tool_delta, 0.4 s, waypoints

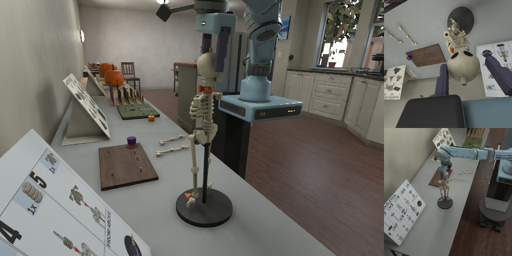R 31 5 489, -4 99 12, 30 13 -94, 62. Camera 363, 1 31 95, 100 -2 0

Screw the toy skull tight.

R499496501500500497501
